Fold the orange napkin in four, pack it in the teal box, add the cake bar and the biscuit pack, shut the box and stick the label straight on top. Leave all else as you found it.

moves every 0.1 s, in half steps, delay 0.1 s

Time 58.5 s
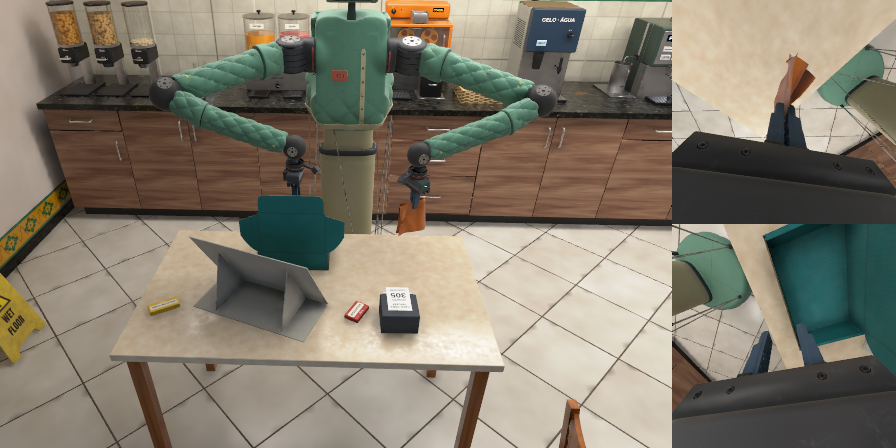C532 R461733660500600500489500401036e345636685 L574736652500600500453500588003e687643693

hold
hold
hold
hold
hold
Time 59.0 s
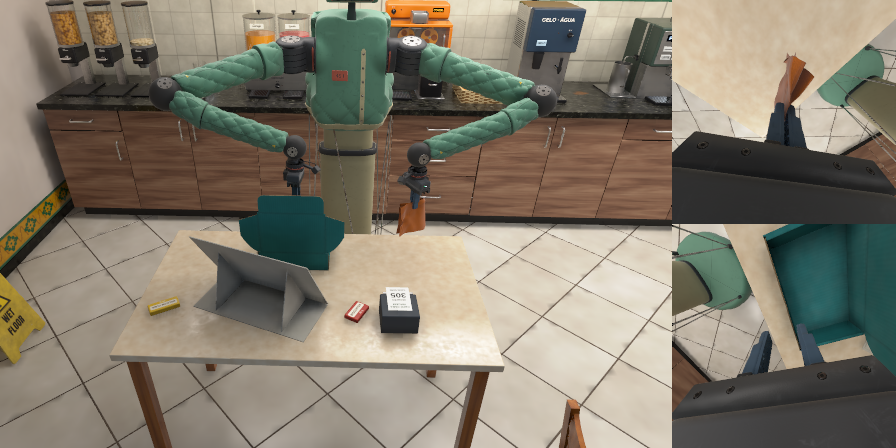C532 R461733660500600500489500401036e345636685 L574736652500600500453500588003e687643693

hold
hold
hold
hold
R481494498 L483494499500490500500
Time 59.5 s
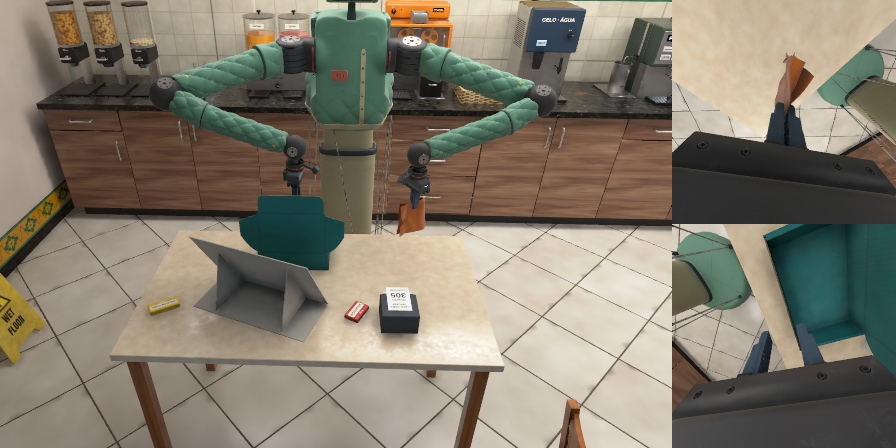C532 R461733660500600500489500401036e345636685 L574736652500600500453500588003e687643693

R459492495500502500500 L463492494500480500500
R428486490500504500500 L431486487500468500500
R399482486500504500500 L405480482500454500500
R381480482500504500500e440468600 L390478477500446500500e419528407
R379480481500504500500e445468598 L388478476500444500500
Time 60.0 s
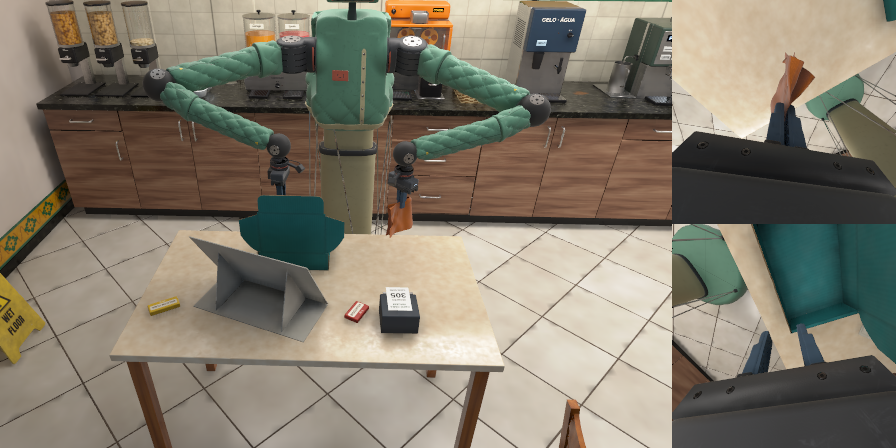C532 R444730657500600500486500401036e335632699 L558733648500600500430500571003e678647682

R377478480500504500500e454474598 L386478476499442502500
R377476480500504500500e460484600 L385480477499442502500
R377474480499504502500e467486593 L387482478499444502500
R375476481499504502500e476488583 L384486479500448500500
R374476479499504502500e479486576 L383492478500462500500
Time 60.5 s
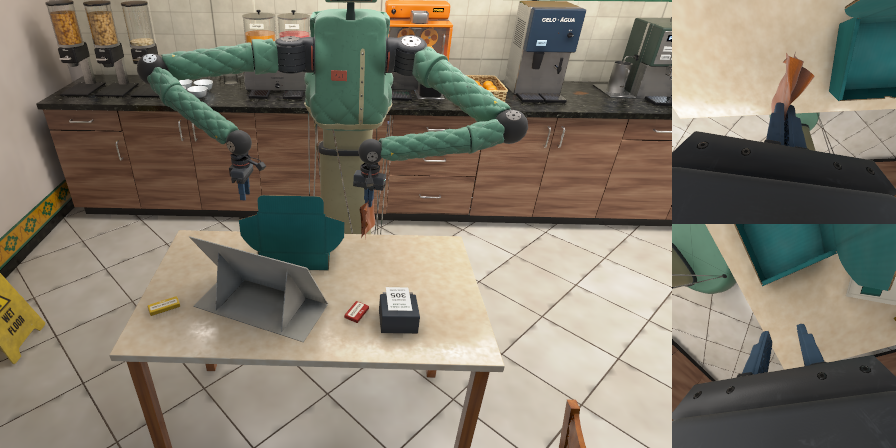C532 R406724651500600500482500402036e321625734 L523728641500600500402500521003e647657657

R378476479499504502500 L380496479499478502500
R412482485500504500500 L381500482497486501500
R448488494 L383506487497488501500
R479492497 L396510489499490502500e389524464
L415518489499492502500e407520474
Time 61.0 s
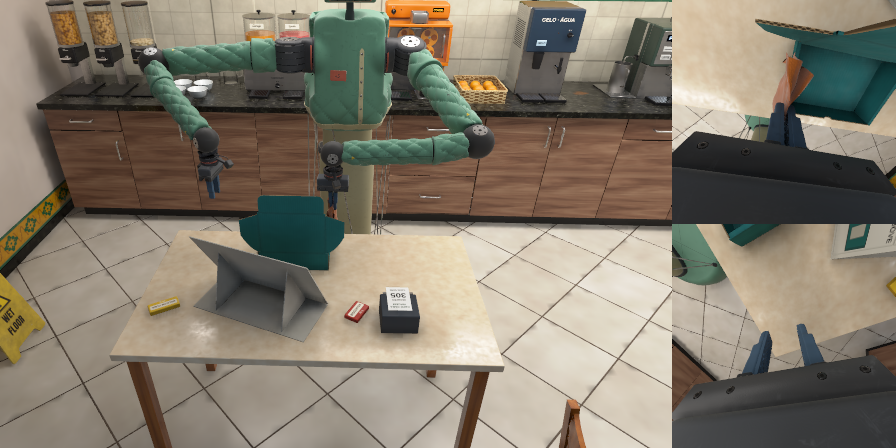C532 R385721647501600500480500402036e318623746 L494729637500600500400500507003e622664646

R505496502499500502500 L439530490499494502500
L465544495
L483558499
L494568499
L499574497e478534510
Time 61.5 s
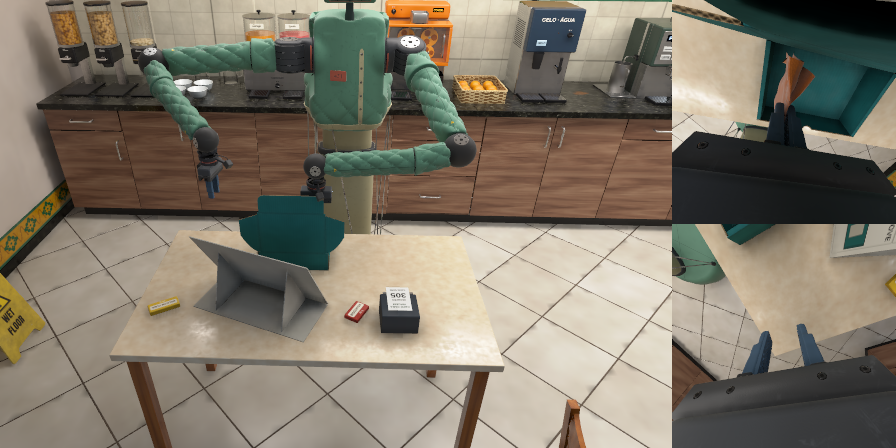C532 R385721647500600500480500402036e318624747 L481741635500600500400500504003e607671643

L496574498500498500500e476532509
L485568500
L472562503
L461558504
L453554503
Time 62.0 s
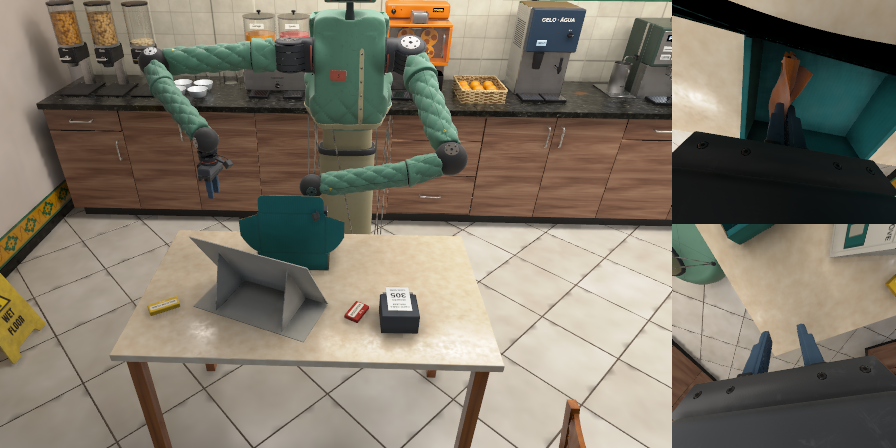C532 R385721647500600500480500402036e318623747 L476760634500600500400500503003e601680646

L450550504e433528503
L453542503
L453536503
L450534504
L451530502
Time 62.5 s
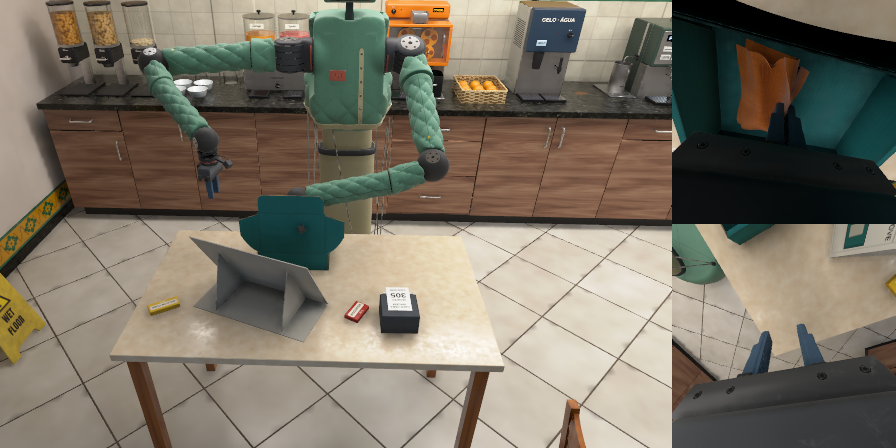C532 R385721647500600500480500402036e318623746 L463773634500600500400500503003e587687648

L457526503
L468520503e450510504
L479512502
L490504502
hold
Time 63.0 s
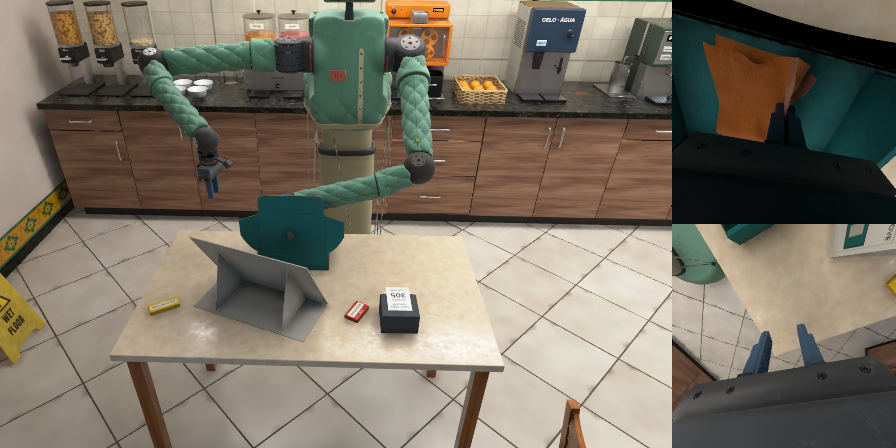C532 R385721647500600500480500402036e318623746 L453780635500600500400500503003e575691649

hold
hold
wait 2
R504496502 L502498501
hold
hold
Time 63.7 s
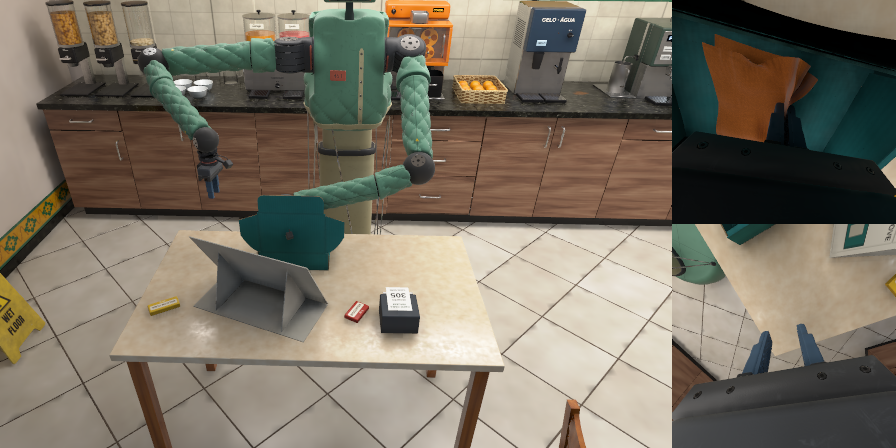C532 R385721647500600500480500402036e318623746 L453780635500600500400500503003e575691649

L504498502
hold
R503496503500500500536 L502498501500500500519
hold
hold
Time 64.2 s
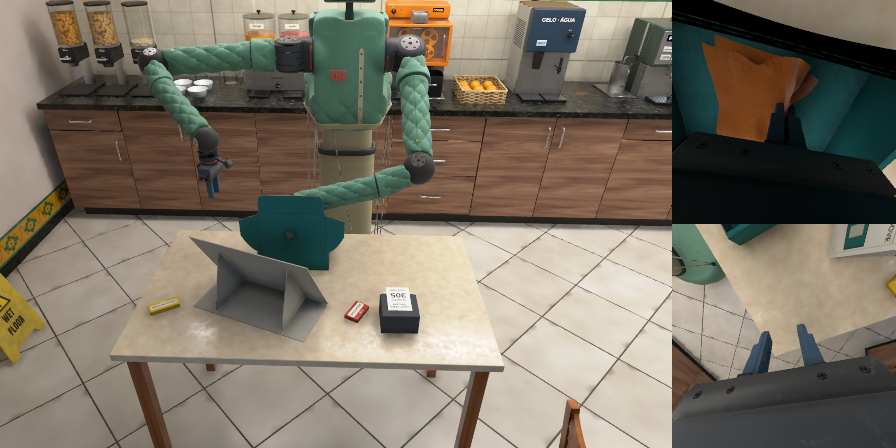C532 R385721647500600500480500402039e318623746 L453780634500600500400500503003e575691649

hold
hold
hold
R499500493 L497496503
R492508479499498502500 L486494502
R485518460499496502500 L472492503
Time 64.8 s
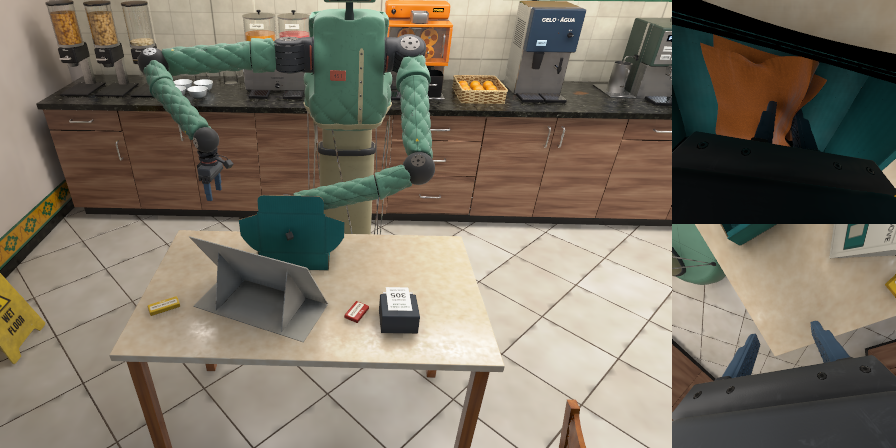C532 R385721647500600500480500402072e318623746 L453780634500600500400500503022e575691650

R477528444500494500500 L461490504
R474534431500494500500 L467474505
R472536426499492502500 L487446505e484478486
R471538423499492502500 L509422510500502500500e507466479
R472536424499494502500 L524416515500506500500e521464478
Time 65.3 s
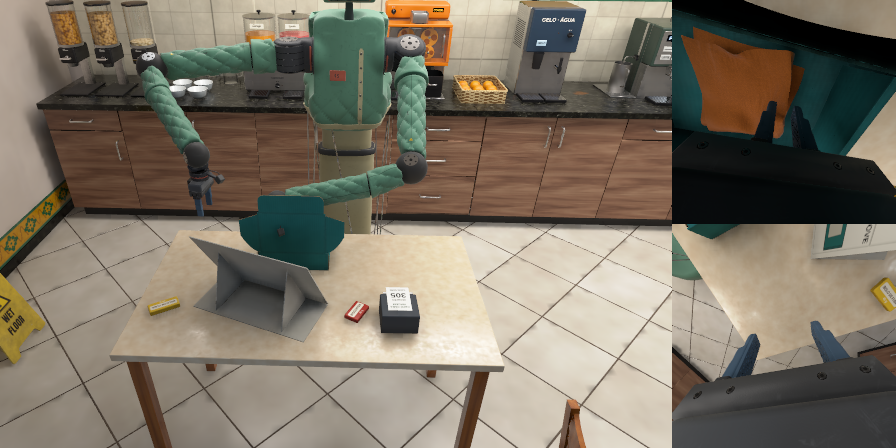C532 R378730630500600500485500401072e321625732 L446774635500600500400500503022e569689648

R473532429499494502500e526508422 L538416519500514500500
R473532433499494502500e528508423 L550416525500522500500
R475530438497494501500 L563424526500528500500
R476530437497494501500 L576434521500536500500
R473530433499494502500 L593440513500544500500
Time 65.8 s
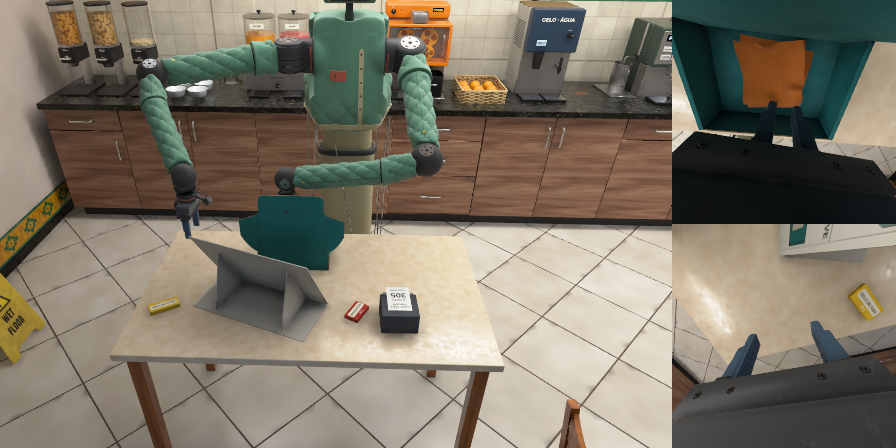C532 R370740611499600500491500400072e327627716 L456753640500600500402500518022e582678642

R473534433499494502500 L610450509501550498500e595444492
R475532434499496502500 L618456506501552498500e599442498
R476530437499496502500 L621456504501552498500e603442504
R475530434497492501500 L623454504501554498500e607442510
R474530436497488501500 L619456507503554499500e604444518
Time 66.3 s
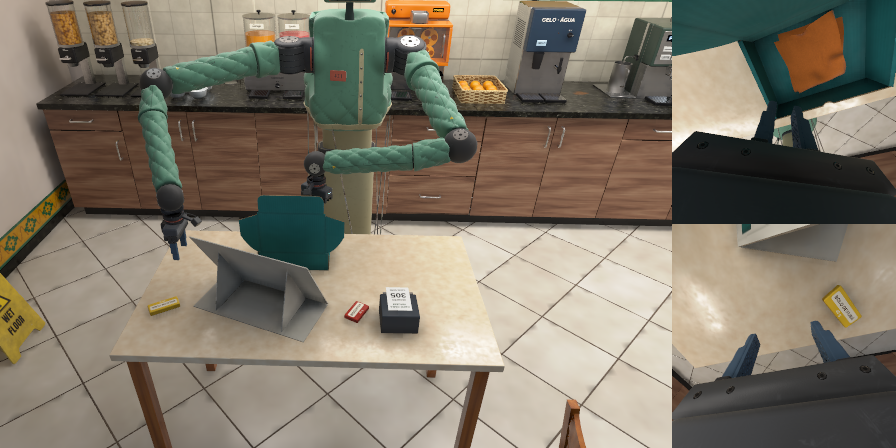C532 R363750592498600501496501400072e334631700 L485739641500600499419500559022e610663641

R472534431498476504500 L620454505500554500500e605440525
R468538420498462505500 L623454504500554500500
R470538421497456507500 L617458504501550498500
R473534429497454507500 L612460504501548498500
R478526442498458505500e567546433 L595464503501542498500e577454539
